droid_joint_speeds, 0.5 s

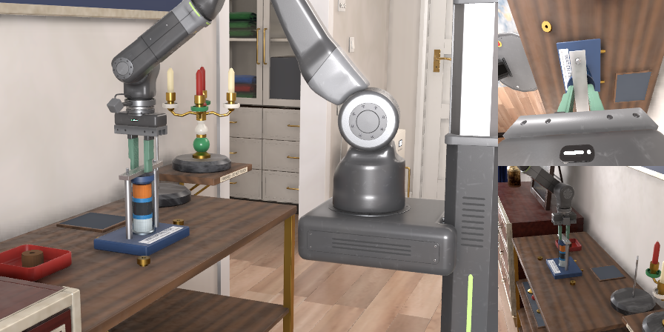R joints -11 41 85 0 52 -78, 591 37 179, 1 0 -100, 100 -1 1, 25. Torso joints 438. Base. Camera -297 1435 476, 40 -90 -18, -91 -41 0

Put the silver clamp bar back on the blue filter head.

[0.00, 0.02, 0.00, 0.00, -0.02, 0.00, 0.99, 0.000, 0.000, 0.000, 0.000]
